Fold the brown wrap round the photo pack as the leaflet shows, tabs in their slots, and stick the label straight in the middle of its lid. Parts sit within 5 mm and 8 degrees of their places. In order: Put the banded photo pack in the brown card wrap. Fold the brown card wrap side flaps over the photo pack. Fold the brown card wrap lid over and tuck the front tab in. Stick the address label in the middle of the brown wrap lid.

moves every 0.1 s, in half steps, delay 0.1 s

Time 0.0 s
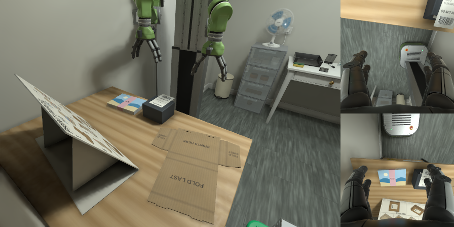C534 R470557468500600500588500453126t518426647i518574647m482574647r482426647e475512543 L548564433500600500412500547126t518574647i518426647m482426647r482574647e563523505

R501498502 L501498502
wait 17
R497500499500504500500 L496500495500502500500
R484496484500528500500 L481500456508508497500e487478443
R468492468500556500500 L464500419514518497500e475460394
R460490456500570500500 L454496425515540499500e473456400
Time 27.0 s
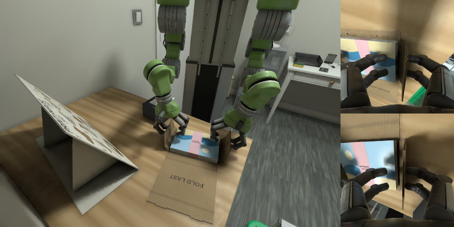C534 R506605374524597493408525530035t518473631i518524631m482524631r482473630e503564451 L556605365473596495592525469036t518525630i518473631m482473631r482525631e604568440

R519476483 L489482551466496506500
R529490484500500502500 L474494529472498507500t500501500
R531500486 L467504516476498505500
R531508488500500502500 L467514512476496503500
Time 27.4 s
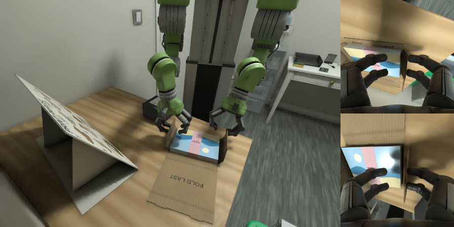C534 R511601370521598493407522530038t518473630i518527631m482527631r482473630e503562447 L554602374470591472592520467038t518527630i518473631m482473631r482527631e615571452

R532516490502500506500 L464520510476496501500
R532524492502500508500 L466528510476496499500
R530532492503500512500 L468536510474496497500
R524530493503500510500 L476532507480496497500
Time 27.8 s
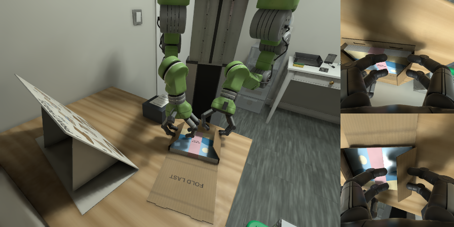C534 R517604368516599495406517530038t518473630i518527630m482527630r482473630e504564445 L547607375472585455593513467038t518527630i518473631m482473631r482527630e624574449

L486518505490498499500
R502506500 L496508502498500500500
Ri500499501m500499501
Lr500498501
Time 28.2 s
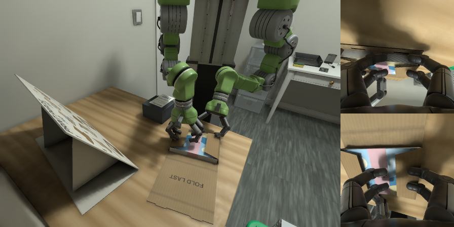C534 R519607367512599496406513530038t518473630i518527630m482527630r482473630e504565444 L545609376473581448594510467038t518527630i518473631m482473631r482528630e626574447

L496502504t500506501i500494501m500494501r500505502
R498502500 L493496510500500504500t500509507i500489509m500489509r500512511
Re500500500 L489490517496502506500t500514513i500488514m500488514r500516517e512508493
R496502500 L487484521494500504500t500518514i500486513m500486513r500523517
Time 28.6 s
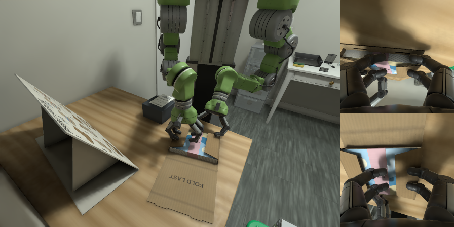C534 R519607367513599496406513530037t518473630i518526630m482526630r482473630e504565444 L543608377472580447594511467052t518534635i518465636m482465636r482533635e627575446

Rm500501501 L485488519492498502500t500519509i500482508m500482508r500528510
L481498513490498501500t500519504i500480504m500480504r500531503
R496504500 L479508511486498499500t500517501i500480501m500480501r500531497
Ri500502501m500502501 L477512511482496499500t500518500i500481500m500481500r500530493
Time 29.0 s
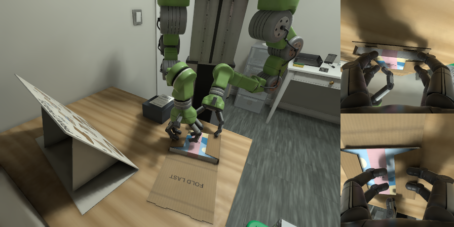C534 R519607368513599496406513530037t518473631i518526630m482526630r482473630e504565444 L539605380471575441594510466097t518557647i518444647m482444647r482560650e628576440

L480518509478494499500t500514499i500485499m500485499r500522492
Rm500503501 L484524505476492495500
R491492480i500503501 L490522503480494495500t500503500i500497500m500497500r500503498
R481472445498500502500 Lt500501500r500497501
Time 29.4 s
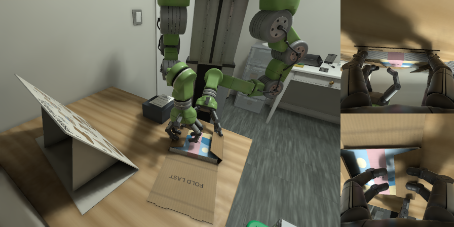C534 R519607367513599496406513530037t518473631i518526630m482526630r482473630e504565443 L535608382476565428595501469126t518574646i518426646m482426646r482588641e626579434

R473468411496500506500m500503501 Lr500493504
R472480391492500508500i500500499m500500501 Lr500491505
R470496385493500510500m500499499 L502510500t501498501r500489505
R470500385491500511500 Lr500487505
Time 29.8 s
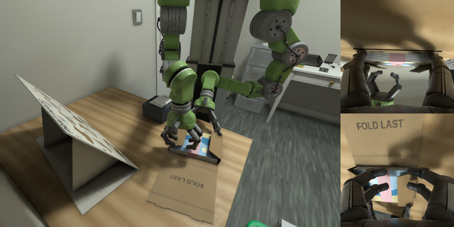C534 R514603348508599494405510530039t518473630i518528631m482529632r482473630e505560424 L535608382476562426595501469126t518575646i518426647m482425646r482585642e626579433

R470500385491502511500i500499500m500499499 Lm500502501r500487505
R470500385489502511500 Lt501498501r500489504
R468498386489500513500 Lr500490504
R468500388489500511500 Lt502497501m500503501
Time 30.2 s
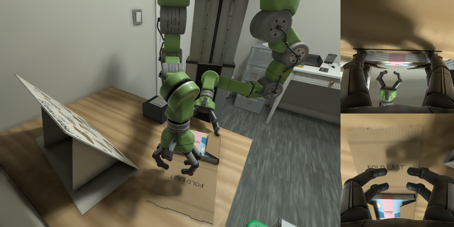C534 R507603324501599489405504530038t518473630i518527630m482527630r482473630e505556404 L535608382476562426595501469126t518575646i518426647m482425646r482576646e626579433

R470506395494500508500 Lr500492503
R473518411502500502500
R476524421506500500500 Li500501500
R481520445506500498500 Lt502497502m500503501r500495502
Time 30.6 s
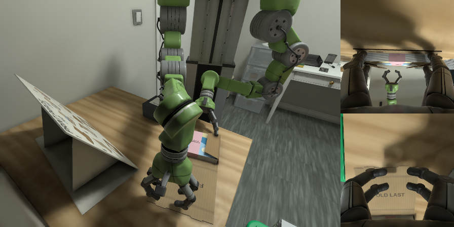C534 R502605303496599490405499530038t518473630i518527630m482527630r482473630e503545384 L535608382476562426595500469126t518575646i518426646m482425646r482573647e626579433

R491508474
Lt502496502r500496502
L502510500
Lr500497501
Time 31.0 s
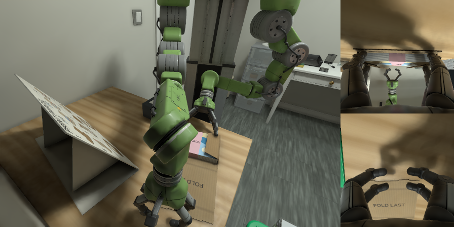C534 R500607298497600493405499530038t518473630i518527630m482527630r482473630e503542380 L535608382476562426595500469126t518575647i518426646m482426646r482572647e626579433

Lt502496501
R498500500 Li500501501
R498502498 Lr500498501
Lm500503502
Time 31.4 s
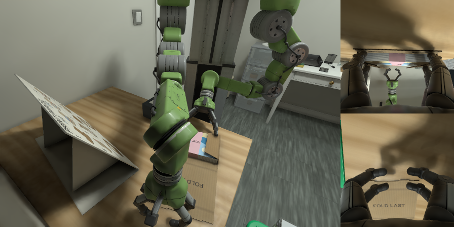C534 R500607298497600492405500530038t518473630i518527630m482527630r482473630e503542380 L535608382476562426595500469126t518575647i518426647m482426646r482572647e626579433

Lr500499500
Lt502495501
Lr500499500
Lm500503501
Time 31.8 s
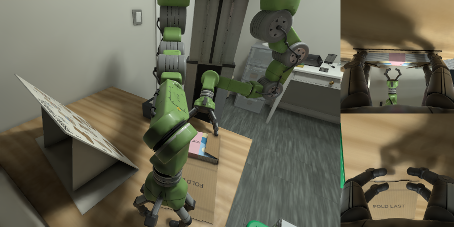C534 R500608298497600492405500530038t518473630i518527630m482527630r482473630e503542380 L535608382476562426595500469126t518575646i518426647m482426647r482573647e626579433

hold
R498500502t500497500i500503500m500503500r500497500 Lt502495502r500499500
R498506504504502498500t500493504i500509505m500508505r500491505 Li500501500
R498514506506502498500t500489509i500514512m500514512r500486512 Lr500499500
R500516506504502498500t500484515i500512514m500512514r500487514 Lr500499501
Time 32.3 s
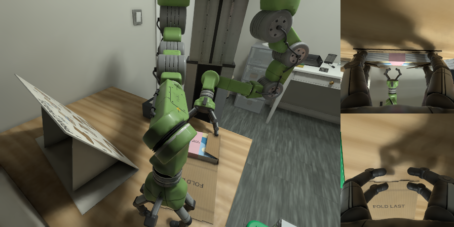C534 R500608298498600494405500531047t518469633i518532633m482532633r482468633e502541379 L535608382476562426595500469126t519575646i518426647m482426647r482574646e626579433

R502514508i500511511m500511511r500489511 Lr500499501
R503508512r500494506 Lt502494502
R503502514t500498502
R503498510 L502510500502498500500
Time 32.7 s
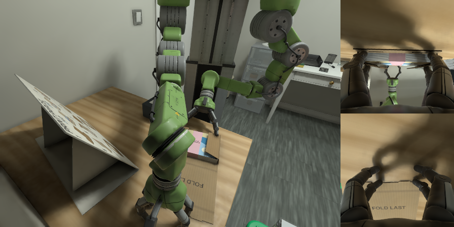C534 R500611299498600495405500531075t518455647i518545646m482545646r482454646e502543380 L535608382476562426595500469126t519575646i518426647m482426647r482574647e626579433

R502496508m500501500 Lm500503501
R502486506502500500500m500501500 Lt501494503
R502478506502496500500
R502470504502488498500
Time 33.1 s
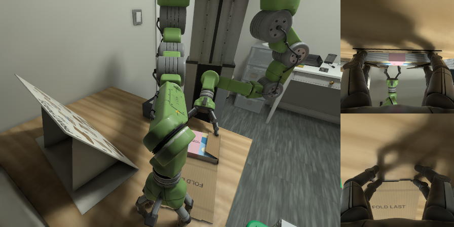C534 R500609300498600494405500530075t518454647i518546647m482546647r482454647e502543381 L535608382476562426595500469126t519574647i518426647m482426647r482574647e626579433

R504468502500480494500
R502474506493484474500 Li500500501m500504501
R499480514488494459500r500499499 Li500500501
R499476520490504464500 Lt501494501i500501500
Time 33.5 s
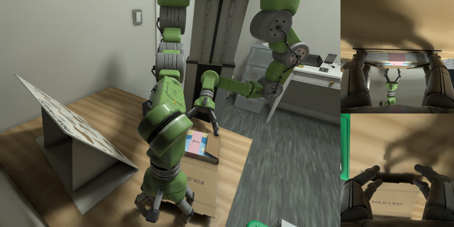C534 R501603299510599491403512522076t518454647i518546647m482546647r482456647e498544383 L535608382476562426595500469126t519574647i518426647m482425646r482574647e626579433

R503470522497512480500r500497499 Li500501499
R505466520504520492500r500498500
R503466516506524502500
R507470518509518520500m500499500r500500501
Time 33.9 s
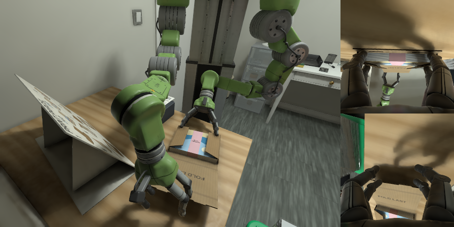C534 R501596302521597486408524531076t518454647i518546647m482548646r482453646e496545387 L535608382476562426595500469126t518574646i518426646m482426646r482574647e626579433

R513474523510508536500m500498500 Lt501495502
R520468533506498534500 Li500500501
R522460541501490524500m500497500
R523450551499492514500 Lm500504502
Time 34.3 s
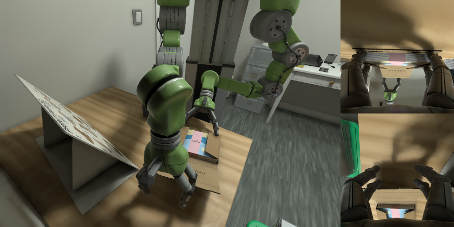C534 R502589307500599489406504534075t518454647i518546647m482548646r482454647e503542391 L535608382476562426595500469126t518573647i518426646m482426646r482574647e626579433

R523442561496498506500
R528442573502500500500m500496501
R533444584
R535454592496500502500
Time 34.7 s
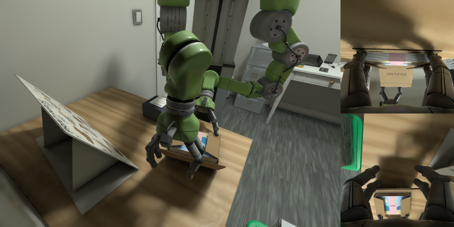C534 R507577320497599487405501531075t518454647i518546647m482546647r482454647e506540402 L535608382476562426595500469126t518574647i518426647m482426646r482574647e626579433

R535466598486502507500r500500499e515536595 Lr500498501e500498502
R533486594482500507500e513560591 Lt501496502
R528508583486500507500
R517542551502500500500m500500499r500499500
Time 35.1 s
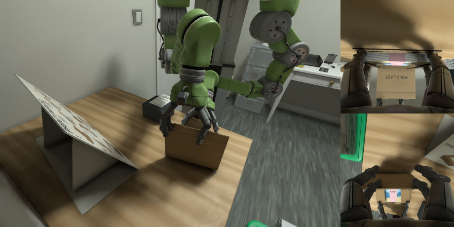C534 R514572339493597476405501531075t518454647i518546647m482544647r482455646e508551422 L535608382476562426595500469126t518573647i518426647m482426647r482574647e626579433

R505574520520500495500m500501500 Lt501496501
R494598494532500490500
R487606481533500488500
R485606475526500491500m500501500 Lt501497501
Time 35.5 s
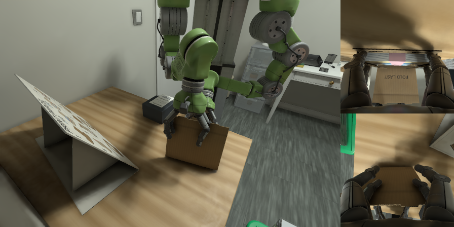C534 R514588343497599490405500531076t518454647i518546647m482545647r482454646e507555418 L535608382476562426595500469126t518573647i518426647m482426647r482574647e626579433

R489600477516500495500 Lr500498500
R493580482506500498500
R495560488m500501499
R498536496 Lt502497501
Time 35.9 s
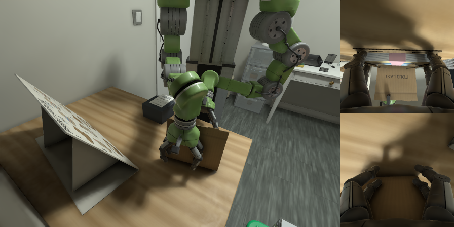C534 R512606338500600501405500531076t518454647i518546647m482546647r482454646e506562412 L535608382476562426595500469126t518574647i518426647m482426647r482574646e626579433

R500522504
R500508508498498502500 Lr500498501
R501500510500494502500 Li500501499
R502490508500490504500
